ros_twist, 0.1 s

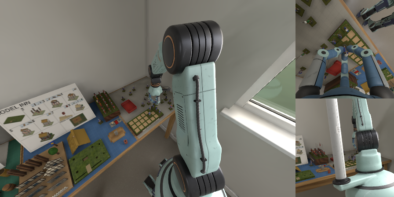R 373 -211 150, -8 1 -100, -26 97 3, 5, tips 0 -10 146, 12 6 147, -8 4 146. Base. Head -41 46. Camera 34 157 698, 53 -46 -72, -65 -76 0

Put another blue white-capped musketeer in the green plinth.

twist: {linear: {x: 0.019, y: 0.050, z: -0.173}, angular: {x: 0.00, y: 0.00, z: 0.87}}
gripper: {position: 0.000}
thumb: {thumb_x: 0.010, thumb_y: -0.013, thumb_z: 0.012}
index: {index_x: 0.000, index_y: 0.000, index_z: 0.000}
middle: {middle_x: 0.000, middle_y: 0.000, middle_z: 0.000}
cmd_vel: {linear: {x: 0.000, y: 0.000}, angular: {z: 0.00}}
head: {pan: 0.00, tilt: 0.00}
